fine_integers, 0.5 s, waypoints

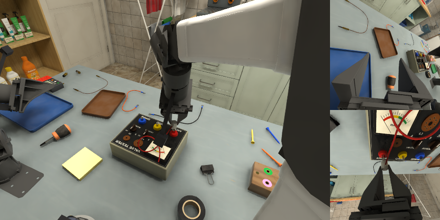R 322 -77 104, 43 10 -89, -24 97 -1, 16. L 300 364 120, 69 -54 -49, -32 -83 46, 75. Camera -30 -184 441, 72 28 -63, 38 -93 2
32174,-7692,10357,-3299,26599,696,1610,29955,36395,11962,22962,-1258,11117,7500

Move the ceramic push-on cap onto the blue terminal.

31981,-7869,11004,-3278,26535,758,1063,29956,36393,11962,22962,-1258,11117,7500
